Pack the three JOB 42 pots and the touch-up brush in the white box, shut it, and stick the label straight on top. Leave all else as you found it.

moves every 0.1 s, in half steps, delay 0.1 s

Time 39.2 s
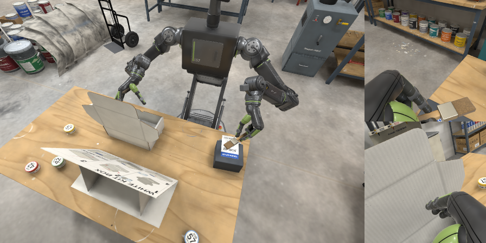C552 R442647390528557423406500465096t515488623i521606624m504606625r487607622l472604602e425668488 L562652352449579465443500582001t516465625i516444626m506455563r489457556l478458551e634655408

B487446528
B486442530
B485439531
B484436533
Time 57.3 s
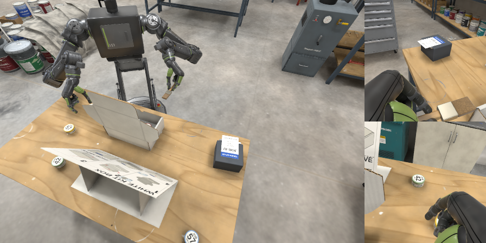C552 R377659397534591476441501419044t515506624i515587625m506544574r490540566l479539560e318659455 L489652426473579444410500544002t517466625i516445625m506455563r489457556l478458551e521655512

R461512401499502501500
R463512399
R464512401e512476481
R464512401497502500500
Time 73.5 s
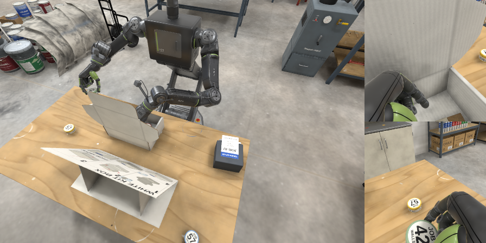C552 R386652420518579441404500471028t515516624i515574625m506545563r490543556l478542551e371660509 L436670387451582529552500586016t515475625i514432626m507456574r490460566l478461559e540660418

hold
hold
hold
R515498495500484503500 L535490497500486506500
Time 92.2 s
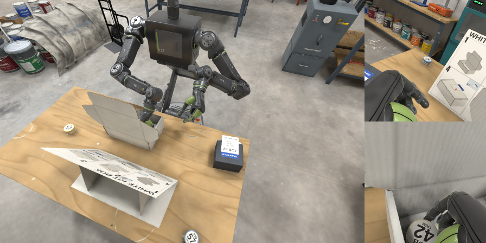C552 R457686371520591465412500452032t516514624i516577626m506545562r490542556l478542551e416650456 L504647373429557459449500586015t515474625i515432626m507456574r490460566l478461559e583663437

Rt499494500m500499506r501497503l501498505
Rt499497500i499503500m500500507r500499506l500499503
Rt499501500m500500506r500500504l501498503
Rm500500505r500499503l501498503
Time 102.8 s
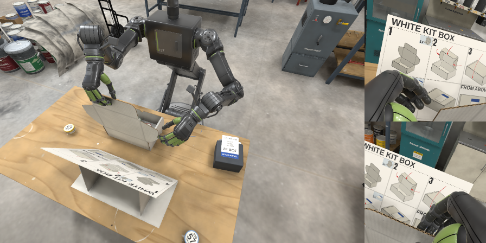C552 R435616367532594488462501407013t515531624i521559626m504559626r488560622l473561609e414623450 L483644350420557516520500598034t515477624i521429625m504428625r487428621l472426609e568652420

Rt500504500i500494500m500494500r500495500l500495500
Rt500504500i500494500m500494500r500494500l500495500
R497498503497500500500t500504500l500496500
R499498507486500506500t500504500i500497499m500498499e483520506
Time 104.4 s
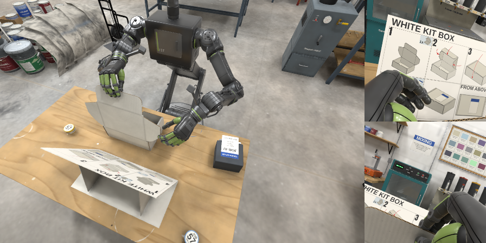C552 R440618378508567426474430433000t516539623i521552626m504550625r487550621l472551610e395652467 L483643350419557516520500598034t515477624i521429625m504428625r487428621l472426609e568652420

R502536513471502511500
R500540508471504511500t501526488i499480491m501492496l503496498e496556543
R499542507471504511500t502526488i499482492r501496498l501497499
R499542504471502511500
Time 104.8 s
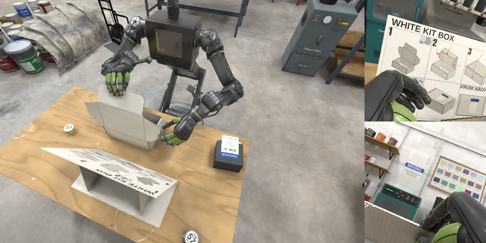C552 R441621381503550414481416450000t516540623i520552626m505551625r487551622l472552610e394660473 L483643350419557516520500598034t515477624i521429625m504428625r487428621l472426609e568652420

R497538503472502509500
R497526500485502505500
hold
Rt503528487i498484493
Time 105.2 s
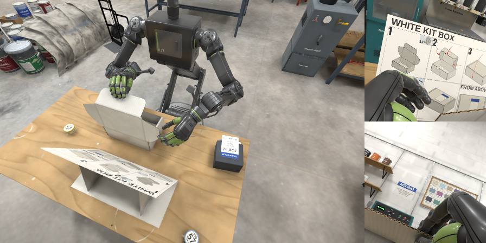C552 R441625382500536407487407465000t516539623i521551625m505551625r487551622l472551610e395670481 L483644350420557516520500598034t515477624i521429625m504428625r487428621l472426609e568652420

hold
R497508497t502522491i497488495m500493497r501496498l501498499
R497516500t500508497i496496498m500498499r500499500l500499500
R497524503501502499500t499499500i498501500m500501500r500501500l499502500
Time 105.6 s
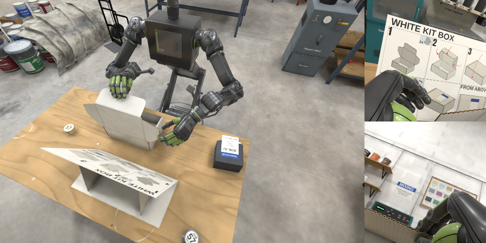C552 R441626382500536407487407465000t517538624i522551626m505551625r487551622l473551610e395670482 L483643350420557516520500598034t515477624i521429625m504428625r487428621l472426609e568652420

R496532504t500497500i500504500m500503500r500503500l500501499
R496536504t500496500i500505500m500505500r500505500l500504500
R496540504t499484500i500517500m500520501r499519499l500524500e505518521
R496542502t499486500i499518500m499519499r500519499l501524499e505518521
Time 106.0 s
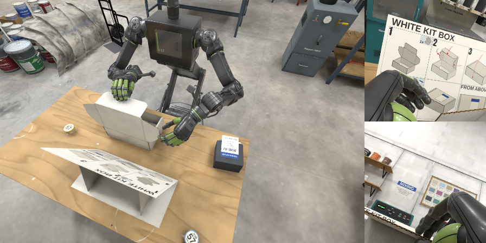C552 R442632384500536407487407465008t516534624i522556626m505557626r487558622l472556610e397674485 L483644350420557516520500598034t515477624i521429625m504428625r487428621l472426609e568652420

R494542497t499492500i500514499m499516497r501515498l501514498e509518520
R493542493501502499500t500498500i499506499m499508497r502508498l500504499e511518518
R491542489m499503499r502503499l499499500e509516514
R490540488m499500500
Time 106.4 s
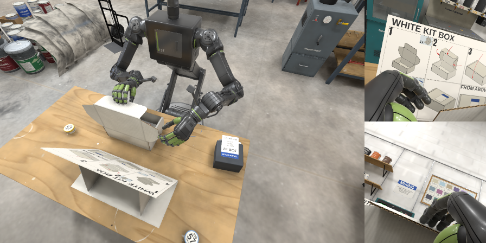C552 R442640383500535406486407465040t515522624i521575625m504579624r488579620l473576609e398677489 L483644350419557516520500598034t515477624i521429625m504428625r487428621l472426609e568652420

R490536485i499498500m499496501r500499500
R488530483i500497500m499494500r500497500
R488524483m499492500r500495500
Rm500490500r499495501
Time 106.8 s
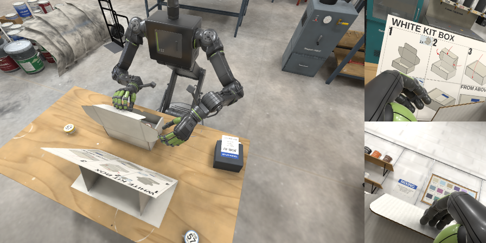C552 R441646381500535406486407465039t515522624i521572625m503579625r489580620l472574609e400680491 L483644350420557516520500598034t515477624i521429625m504428625r487428621l472426609e568652420

R499492510m500491500r499494501
R507470534m500492499r499492501
R509452552m500494499r500496500e482488502
R506444561e476484502
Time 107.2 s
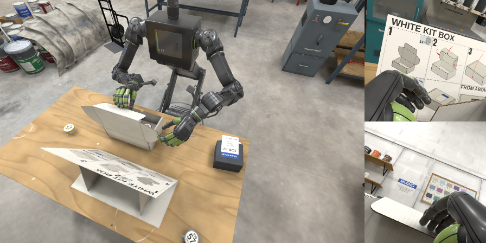C552 R442643385499536407486408464034t515522624i521572625m503570625r488572622l472574609e399680492 L483644350420557516520500598034t515477624i521429625m504428625r487428621l472426609e568652420

R503446561m501497500e479486502
R496456554501500499500m501499500
R473484546508498488500m501502501
R449512540518496478500m500504501
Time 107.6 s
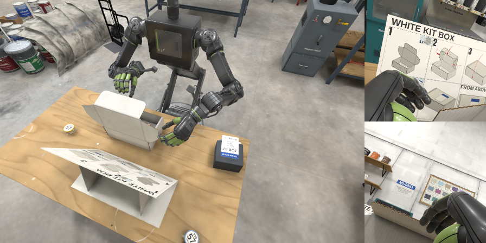C552 R442633397500537407484408463032t515522624i521572625m504568624r488571621l472574609e394677493 L483644350420557516520500598034t515477624i521429625m504428625r487428621l472426609e568652420

R438522537522494474500
R435522535522494471500e440472559 L497496503
R433516525522494471500
R431510512523494472500
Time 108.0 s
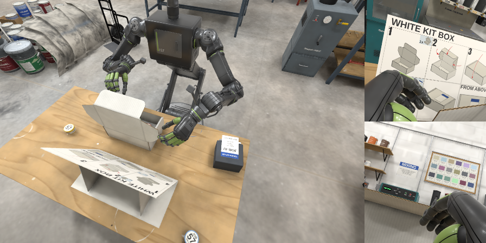C552 R428639405513550415468421448034t515522624i521572625m504571625r488571621l472574609e384673505 L483643350420557516520500598034t515477624i521429625m504428625r487428621l472426609e568652420

R429504505523494472500
R429500500523494472500
R429498497523494472500
R428496493522494471500
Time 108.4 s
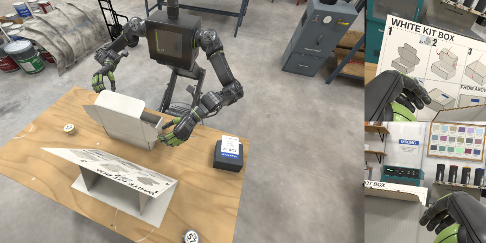C552 R413640406529560425456439434034t515522624i521572625m504571625r488571621l472574609e372662514 L483643350420557516520500598034t515477624i521429625m504428625r487428621l472426609e568652420

R427494490522494471500
R427494490523494472500
R427496490523494472500
R430496490522494471500
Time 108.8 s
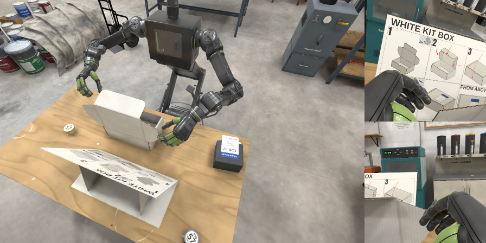C552 R397639404546563437448462424034t515522624i521572625m504571625r488571621l472574609e364649519 L483643350420557516520500598034t515477624i521429625m504428625r487428621l472426609e568652420

R433496487522494471500
R437498479523494472500
R456504462522494474500
R481508447518496475500
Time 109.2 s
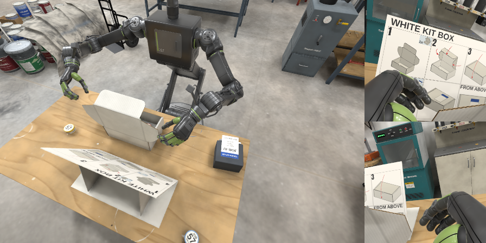C552 R383639400562561450446487417034t515522624i521572625m504571625r488571621l472574609e362642517 L483643350420557516520500598034t515477624i521429625m504428625r487428621l472426609e568652420

R514510439512498484500
R538512442507498493500e519502436
R531506466
R511500491500502500500
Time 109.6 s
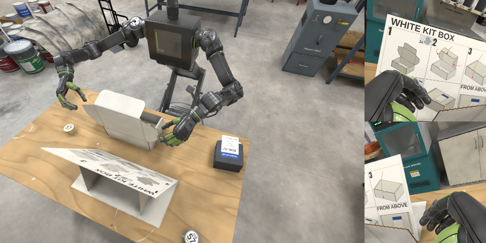C552 R387642387570557457448500415034t515522624i521572625m504571625r488571621l472574609e366643501 L483644350420557516520500598034t515477624i521429625m504428625r487428621l472426609e568652420

hold
hold
R510504490500498500500t500504500i500496500m500495500r500496500l500494500 L487498505t500495500i500504500m500505500r500504500l500505500
R522508479 L475496509
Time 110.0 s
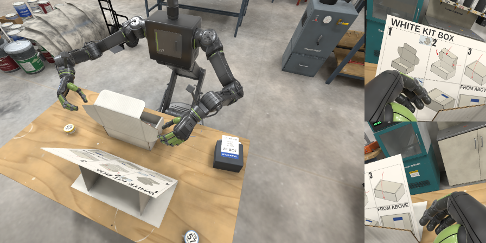C552 R388643386570557457448500415032t515523624i521571625m504570625r488570621l472573609e366644500 L482643350420557516520500598032t515476624i521430625m504430625r487429621l472427609e567652420

R532506481t500504500i500496500m500495500r500496500l500495500 L466496512t500495500i500504500m500505500r500504500l500505500
R535500486t500503500i500496500m500495500r500496500l500495500 L467498515t500496500i500504500m500505500r500504500l500505500
R532496492t500503500i500496500m500495500r500496500l500495500 L469496515t500496500i500504500m500505500r500504500l501505500
R527496495t499503500i500496500m500495500r500496500l500495500 L476496514t500496500i500504500m500505500r500504500l501505500
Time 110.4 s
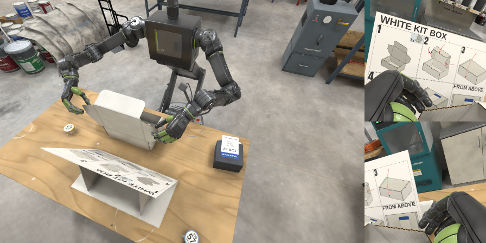C552 R394644382570557458448500415023t516527624i521566625m504564626r488565621l472566609e368645496 L475643353420557516520500598020t515471624i521435625m504436626r488434621l472433609e565653419

R514496497t499504500i500496500m500495500r500496500l500495500 L488498507t500496500i500504500m500505500r500504500l500505500
Rt500504500i500496500m500495500r500496500l500496500 Lt500496500i500505500m500505500r500504500l500505500
R501498501t500504500i500496500m500494500r500496500l500496500 Lt500496500i500505500m500506500r500504500l500505500
Rt500504500i500496500m500494499r500496500l500496500 Lt500496500i500505500m500506500r500504500l500505500
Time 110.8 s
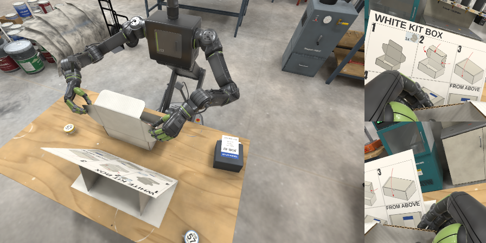C552 R396643381570557457448500415011t515532624i521560625m504556626r488560621l472560609e369645495 L473643354420557516520500598008t515465624i521441625m504443626r488440621l472441609e563653418

Rt500504500i500496500m500494499r500496500l500496500 Lt500496500i500505500m500506499r500504500l500505500
R500498503500502500500t500504500i500496500m500496500r500496500l500495500 L500498503500498500500t500496500i500505500m500505499r500504500l500505500
R503498506500512500500t500504500i500495500m500501500r500496500 L502498507500486500500t500501500i500505500m500501499r500505500
R506498511500524500500t500499500i500495500m500501500r500496500 L502498513500474500500t500493498i500503499m500502499r500508500l500504500
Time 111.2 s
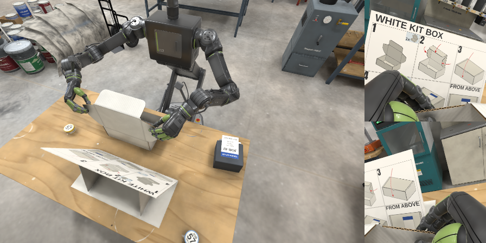C552 R396644381569557456446500416004t515535625i521556625m504552626r488555621l472555609e369645495 L473643354419557514517500598002t515463625i521446626m504447626r487444622l472446609e563653418

R508500515500530500500t500501499m500499499r499500500l500498500 L503498517500470500500t502481493i499507496m500505497r500502499
R509500514500532500500t501513496i500496498m500495498r500498499l500496500 L502498518500470500500t504471487i499511494m500508496r501505498
R512500514500532500500t503524491i499491495m500492497r500496498 L502500518500470500500t504469485i499512494m501509496r501507497
R515498516500532500500t504531486i499488493m501490495r501494498 L501500520500468500500m501510495r501506497l501501500e494510503
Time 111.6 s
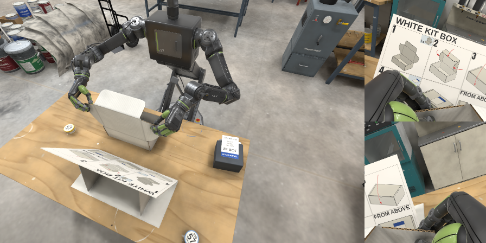C552 R397644383557558442429500430000t515537624i521551625m504553625r487556622l472551609e368646498 L473643356418557496495500600000t515461624i521449624m504447625r487445622l472449609e565656421

R516498518501532499500t504529487r501494497 L499498524500468500500t504471486r501507497
R516498518501530499500m501489495 L498498526501470501500
R518498516500530500500 L495500526501470501500i498513494r501506497
R522500515500532500500e520512472 L492500526500468500500
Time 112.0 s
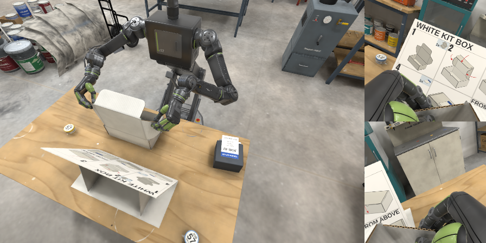C552 R400643387542558430414500449000t515539624i521551624m504553626r487555622l472550609e370650496 L474643360421557476471501596000t515460624i521449624m504447625r487445622l473450609e563659421

R522500512501532499500m502489494r501495498e524510465 L491500524500468500500
R524500509501532499500e527508459 L488500524503470500500
R526500508501532499500 L487500523503470500500
R527498506501530499500 L485500522500470500500
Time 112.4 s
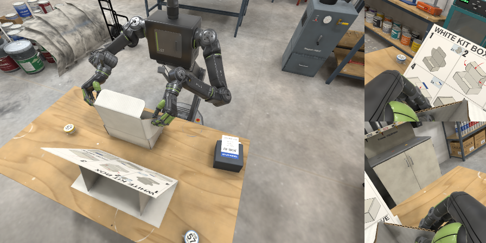C552 R404644389521557421403500474000t516539624i521551624m506552625r488554621l472550609e377653487 L472643365431557456447500585000t515460624i519448624m504447625r487447621l473450609e551662420

R527498503500530500500 L482500522500468500500r501503499
R526498502500528500500 L482500519503470500500
R518498501501518499500 L488500513503484500500
L493500507500496500500
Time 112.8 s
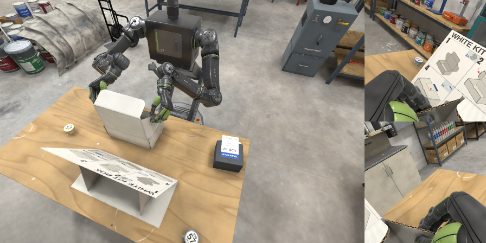C552 R408643390506557418400500492000t516540624i521552624m506552625r488553621l472550609e383654480 L470643367440557444431500573000t515460624i519448625m504448625r488448621l473450609e542663420

Ri498486494r500498500
hold
R503498500500498500500t502521491i500489496m499491496r500499499 Lt503479491i501512495m500507497r500501499
R507498501500494500500t501507498i502495498m499497499r500500499 L495496509501504499500t501493498i500504499m500502499r500501500
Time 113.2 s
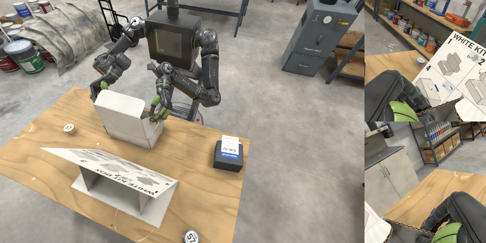C552 R408643390505557418400500494000t515540624i518552624m506552625r488553621l472550609e384654478 L470643368441557443430500572000t515460624i519448625m504448625r488448621l473450609e540663420

R514496502500488500500t501499500i502501500m501501500r500501500l500501500 L493496516501508499500t500501500i499499500m500499500r500499500l500499500
R519494504500478500500t500497500i501503500m501503500r500504500l500504500 L492496517501520499500t500503500i499497500m500497500r500496500l500496500e520498499
R520496505500470500500t500495500i501504500m501505500r500506500l500505500 L491498516501530499500t500505500i499496500m500495500r500494500l499495500
R519496506500466500500t499484500i501517500m500520501r500511500l499522500 L489498517500534500500t500517500i500486499m500484499r500486501l500479500
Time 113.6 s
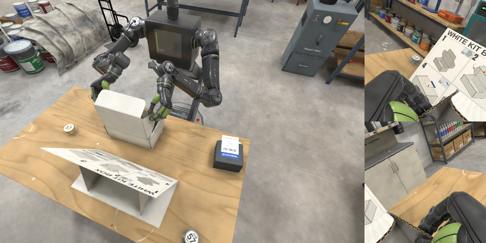C552 R411643390517557420402500479006t516536624i521558625m506556626r488556620l473553609e382654481 L469642371435557451440500580006t515463624i519441626m503444625r488444620l473447609e544663420

R520498505500464500500t499482500i500519499m499516499r500515501l499521501e471494534 L489500517500536500500t500518500i501478498m501481499r500481501l499479501
R519496504500462500500i500521498m498515499r500512501 L489500515500538500500i502481497m501485500
R514498502500462500500t500494500i500514498m498506499r500510501l501509500 L489498512500538500500i502488498m500493501r500491500l501491499
R511500502500464500500r500506500 L492498509500538500500i502495499l501495499
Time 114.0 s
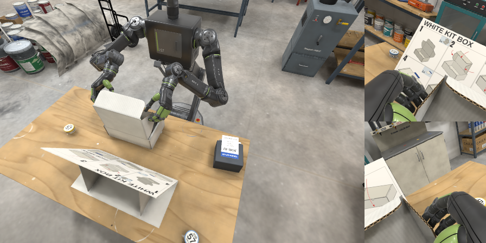C552 R416643391539558428412500453046t515519624i521583624m504576625r488572622l472575610e376653489 L466643374424557470464500593045t515481624i520417623m504424625r488426622l472425610e552663421

R504500504500464500500i500502500 L499500504501536501500i502499500
R483500503499464499500i500498500 L517500491501534501500i502503502
R461500504498468496500i500495501 L535500478501532501500i501506502
R449500505498468496500i500494501 L541498470500532503500i500507502e567476510
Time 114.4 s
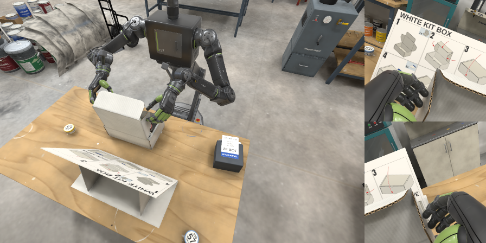C552 R414643392555557439425500433047t515518624i521585624m504576625r488576621l473578610e371651495 L468643374419557489487500599046t515481624i522416624m504425626r488424621l473423609e560662423

R446498505497468497500i500494501 L543498469500532503500i500506501
R446496505497468497500i500495501 L546498469500532503500i500505501
R446496505497468497500i500496501 L546498469502530504500i499503500
R448498503497470497500 L546498469502530504500
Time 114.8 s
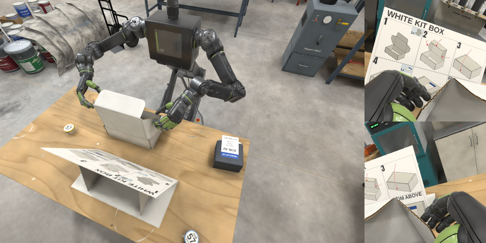C552 R403643393569555453444501417043t515518624i521578625m504576625r488576621l473578610e366646505 L477643367417555510511499599042t515481624i522424626m504425626r488424621l473422609e573657425

R450498497497470497500i500498500e498488490 L537496466499530504500
R469496471497470497500 L507496457499530504500
R488498445498472496500 L473498450500528506500
R503500432498478496500 L454500449502522504500
